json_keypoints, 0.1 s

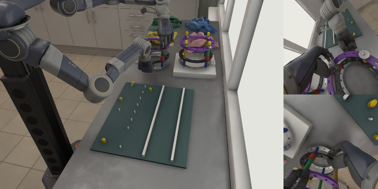R 496 211 52, 12 94 -31, -4 -31 -95, 0, tips 14 39 123, 23 54 125, 6 53 126, -10 43 56, -22 42 51. L 554 234 134, 0 0 -100, -16 99 0, 30, tips 16 -24 124, 24 -69 126, 6 -70 125, -10 -39 65, -22 -40 58. Base. Camera 548 -823 641, -9 78 -62, 100 8 -4
{"right": {"points": [481.5, 97.6, 89.1, 496.1, 213.9, 61.7, 495.4, 207.8, 42.6], "thumb": [14.5, 39.3, 123.4], "index": [23.0, 53.6, 125.2], "middle": [6.0, 52.6, 125.7], "ring": [-10.0, 43.5, 55.6], "little": [-22.0, 41.7, 50.6]}, "left": {"points": [553.5, 234.2, 254.3, 549.9, 258.5, 134.1, 557.7, 208.8, 134.4], "thumb": [15.7, -24.2, 124.4], "index": [24.1, -69.4, 125.5], "middle": [5.9, -69.5, 125.1], "ring": [-9.9, -39.4, 64.7], "little": [-21.8, -39.8, 58.4]}, "base": [0.0, 0.0, 0.000]}

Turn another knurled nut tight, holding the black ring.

{"right": {"points": [481.3, 97.7, 89.7, 495.6, 214.0, 61.9, 494.8, 207.9, 42.9], "thumb": [15.7, 64.2, 112.4], "index": [21.9, 44.6, 122.0], "middle": [4.0, 28.1, 107.3], "ring": [-10.3, 42.9, 55.8], "little": [-21.7, 41.6, 50.5]}, "left": {"points": [553.4, 234.4, 256.3, 549.8, 258.9, 136.2, 557.8, 208.9, 136.5], "thumb": [14.9, -23.1, 124.6], "index": [24.0, -69.8, 125.5], "middle": [5.9, -70.6, 125.1], "ring": [-9.9, -40.4, 65.7], "little": [-20.8, -39.9, 59.3]}}
